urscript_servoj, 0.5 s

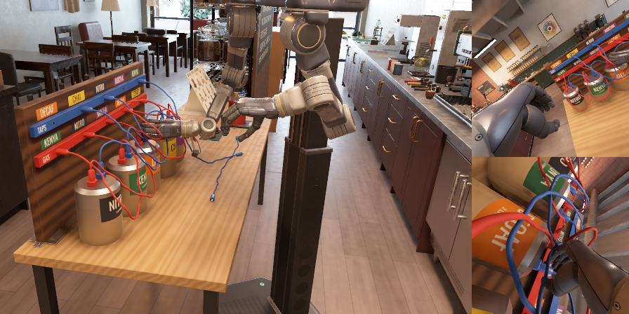R joints -77 -38 26 85 -96 -63 52, 425 -296 232, 69 -72 -6, 72 68 11, 26, tips 15 26 124, 21 67 125, 3 66 125, -13 68 121, -28 69 109. L joints -10 -29 68 129 91 -87 -57, 289 269 399, 37 -30 -88, -78 41 -47, 26, tips 15 -26 124, 21 -67 125, 4 -67 125, -12 -68 122, -28 -69 109. Torso joints 826. Base. Camera 670 1192 734, -36 -85 -37, -93 37 4
servoj([-1.3508, -0.6624, 0.4451, 1.4773, -1.6697, -1.0996, 0.9152]) # right
rq_move(186) # right
set_thumb([0.015, 0.026, 0.124]) # right
set_index([0.021, 0.067, 0.125]) # right
set_middle([0.003, 0.066, 0.125]) # right
set_ring([-0.013, 0.068, 0.121]) # right
set_little([-0.028, 0.069, 0.109]) # right
servoj([-0.1794, -0.5084, 1.1937, 2.2446, 1.5924, -1.5230, -0.9935]) # left
rq_move(185) # left
set_thumb([0.015, -0.026, 0.124]) # left
set_index([0.021, -0.067, 0.125]) # left
set_middle([0.004, -0.067, 0.125]) # left
set_ring([-0.012, -0.068, 0.122]) # left
set_little([-0.028, -0.069, 0.109]) # left
set_torso([0.826])
set_base([0.000, 0.000, 0.0000])

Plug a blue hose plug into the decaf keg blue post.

servoj([-1.2754, -0.6665, 0.3272, 1.5964, -1.6197, -1.1444, 0.8271]) # right
rq_move(180) # right
set_index([0.021, 0.068, 0.125]) # right
set_middle([0.005, 0.069, 0.125]) # right
set_ring([-0.013, 0.069, 0.121]) # right
set_little([-0.027, 0.070, 0.109]) # right
servoj([-0.1780, -0.5094, 1.1937, 2.2428, 1.5940, -1.5234, -0.9960]) # left
rq_move(184) # left
set_index([0.021, -0.068, 0.125]) # left
set_ring([-0.012, -0.069, 0.121]) # left
set_little([-0.028, -0.070, 0.109]) # left
